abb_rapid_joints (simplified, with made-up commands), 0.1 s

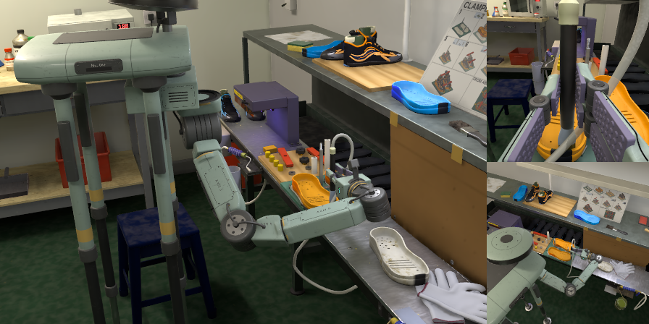R joints 80 55 -66 86 -36 109 -74, 605 -131 155, -19 98 -4, 98 19 2, 15. Torso joints 611. Base. Camera 203 -1673 859, 8 92 -38, 99 -11 -5
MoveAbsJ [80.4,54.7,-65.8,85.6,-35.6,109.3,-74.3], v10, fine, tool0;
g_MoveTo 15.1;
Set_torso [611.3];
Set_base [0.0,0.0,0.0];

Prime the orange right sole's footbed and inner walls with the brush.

MoveAbsJ [82.0,56.1,-68.1,85.9,-34.0,108.9,-74.2], v100, fine, tool0;
g_MoveTo 0.1;
Set_base [0.0,-0.2,0.0];
